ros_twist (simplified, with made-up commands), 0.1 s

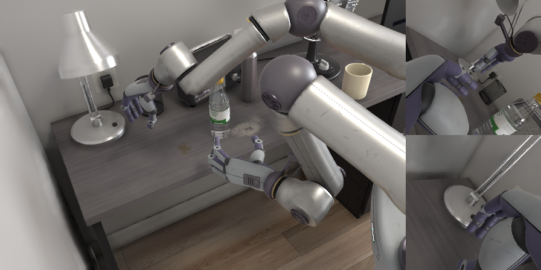R 757 -78 95, 8 1 -100, 97 -24 8, 44, tips 16 21 137, 25 82 138, 5 82 138, -15 82 134. L 475 -46 103, 42 -90 -7, -91 -42 0, 80, tips 17 -3 137, 27 -100 138, 6 -99 138, -16 -100 134. Camera 273 655 745, 29 -71 -64, -94 -33 -7

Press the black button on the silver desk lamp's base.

right_twist: {linear: {x: 0.000, y: 0.000, z: 0.000}, angular: {x: 0.00, y: 0.00, z: 0.00}}
right_gripper: {position: 0.044}
right_thumb: {thumb_x: 0.000, thumb_y: 0.000, thumb_z: 0.000}
right_index: {index_x: 0.000, index_y: 0.000, index_z: 0.000}
right_middle: {middle_x: 0.000, middle_y: 0.000, middle_z: 0.000}
right_ring: {ring_x: 0.000, ring_y: 0.000, ring_z: 0.000}
left_twist: {linear: {x: -0.008, y: 0.008, z: 0.004}, angular: {x: 0.00, y: 0.00, z: 0.00}}
left_gripper: {position: 0.080}
left_thumb: {thumb_x: 0.000, thumb_y: 0.000, thumb_z: 0.000}
left_index: {index_x: 0.000, index_y: 0.000, index_z: 0.000}
left_middle: {middle_x: 0.000, middle_y: 0.000, middle_z: 0.000}
left_ring: {ring_x: 0.000, ring_y: 0.000, ring_z: 0.000}
